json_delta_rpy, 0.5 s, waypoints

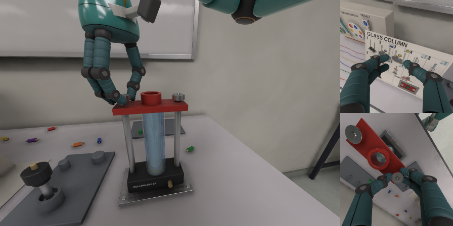R 396 -143 1011, 1 0 -100, -34 94 -1, 16, tips 0 -17 146, 12 15 146, -12 18 147. L 588 285 1102, 83 -15 -53, -18 -98 0, 31, tips 0 25 145, 12 -24 147, -12 -23 146. Base. Head -42 21. Camera 176 -62 1057, 70 -62 -36, -67 -75 0

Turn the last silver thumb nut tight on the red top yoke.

{"right": {"position": {"x": 0.1, "y": -0.4, "z": 0.0}, "rotation": {"roll": 0.4, "pitch": 0.4, "yaw": -68.1}, "grip": 0.01, "thumb": {"thumb_x": 0.0, "thumb_y": 16.6, "thumb_z": -6.9}, "index": {"index_x": 0.0, "index_y": -10.5, "index_z": -3.9}, "middle": {"middle_x": 0.0, "middle_y": -14.7, "middle_z": -5.1}}, "left": {"position": {"x": 0.6, "y": -0.3, "z": 0.0}, "thumb": {"thumb_x": 0.0, "thumb_y": -0.1, "thumb_z": 0.0}, "index": {"index_x": 0.0, "index_y": -0.4, "index_z": -0.1}, "middle": {"middle_x": 0.0, "middle_y": -0.1, "middle_z": -0.1}}, "base": {"forward": 0.1, "left": 0.0, "turn_left": 0.0}, "head": {"pan": 0.1, "tilt": 0.0}}
